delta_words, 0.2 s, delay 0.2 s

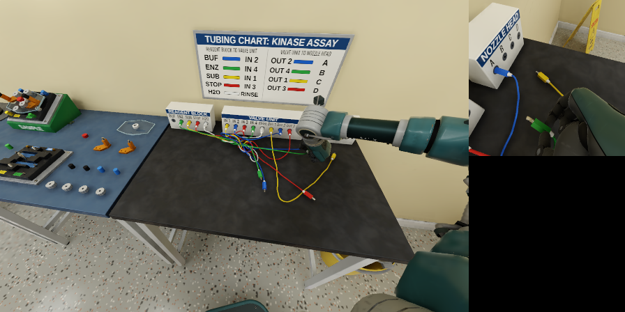R 275 466 470, -18 86 48, 93 31 -19, 1, tips 19 35 106, 18 57 108, 7 45 63, -10 43 55, -22 42 50. Base. Head -12 46. Camera 526, 0 72 69, 100 0 0

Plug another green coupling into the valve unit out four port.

R left 5 down 23 away 67 ccw 1 close 1t502521487i504481487m500500500r500500500l501500501 B500500500
